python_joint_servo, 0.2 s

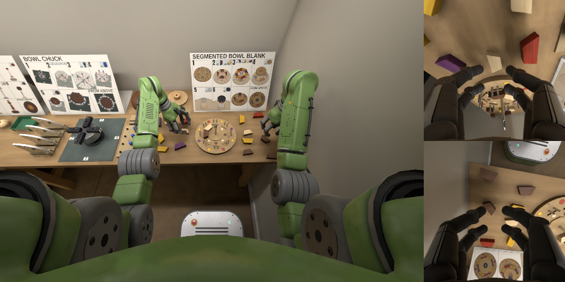R joints 10 -19 88 47 113 156 2, 483 -265 135, 1 0 -100, -20 98 0, 25, tips 18 -21 147, 18 20 146, -18 20 146, -18 -20 147. L joints 5 6 62 33 152 135 -69, 554 144 59, -8 -37 -92, 95 -31 4, 36, tips 18 26 147, 18 -26 146, -18 -26 147, -18 26 146. Torso joints 683. Base. Head 0 60. Camera 100 0 712, 49 0 -87, 0 -100 0
right.servo_j([0.169, -0.335, 1.544, 0.824, 1.969, 2.731, 0.028])
right.gripper.move(0.025)
right.move_thumb(0.018, -0.021, 0.147)
right.move_index(0.018, 0.020, 0.146)
right.move_middle(-0.018, 0.020, 0.146)
right.move_ring(-0.018, -0.020, 0.147)
left.servo_j([0.081, 0.106, 1.079, 0.570, 2.655, 2.355, -1.197])
left.gripper.move(0.036)
left.move_thumb(0.018, 0.026, 0.147)
left.move_index(0.018, -0.026, 0.146)
left.move_middle(-0.018, -0.026, 0.147)
left.move_ring(-0.018, 0.026, 0.146)
torso.move(0.683)
base.move(0.000, 0.000, 0.000)
head.move(0.000, 1.052)

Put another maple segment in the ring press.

right.gripper.move(0.026)
right.move_thumb(0.018, -0.020, 0.147)
right.move_middle(-0.018, 0.021, 0.147)
right.move_ring(-0.018, -0.021, 0.147)
left.servo_j([0.076, 0.103, 1.027, 0.594, 2.688, 2.288, -1.163])
